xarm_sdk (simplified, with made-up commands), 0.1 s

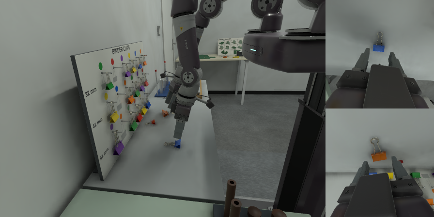R 464 -226 63, 39 16 -91, -37 93 0, 67. L 380 64 67, 20 -2 -98, -6 -100 1, 57. Base. Camera 310 678 425, 19 -90 -39, -98 -19 -5
right.set_servo_cartesian([464.3, -226.3, 62.6, 179.7, 24.6, -158.6])
right.set_gripper_position(609)
left.set_servo_cartesian([379.5, 64.0, 67.2, 179.5, -11.5, -3.6])
left.set_gripper_position(515)
base.move(0.0, 0.0, 0.0)

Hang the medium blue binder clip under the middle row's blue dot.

right.set_servo_cartesian([464.2, -226.2, 62.6, 179.7, 24.6, -158.6])
left.set_servo_cartesian([376.2, 67.4, 63.6, 179.9, -10.1, 0.1])
